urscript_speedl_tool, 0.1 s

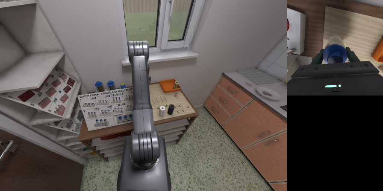R 14 676 767, 0 100 0, 88 0 47, 71. Base. Camera 777, 0 72 69, 100 0 0

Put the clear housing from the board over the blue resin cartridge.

speedl(in_tool([-0.003, -0.003, -0.112, 0.00, 0.00, 0.00]), a=5)
rq_move(114)
set_base([0.000, 0.000, 0.00])
